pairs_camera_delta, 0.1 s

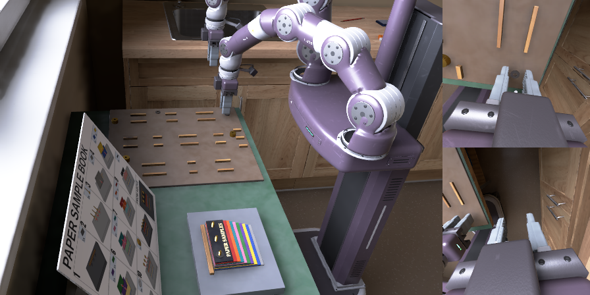R -32 -319 1484, -8 81 58, -19 -59 79, 37. L 14 -139 1420, -9 81 59, -18 -59 79, 28. Base. Camera 1555, 8 -81 -59

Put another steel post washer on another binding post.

R: position x=+0 y=+0 z=+0 | L: position x=-1 y=+10 z=+7 rotation rx=+0.2 ry=-0.1 rz=-0.6 | base forward=+0 left=+0 turn_left=+0.0
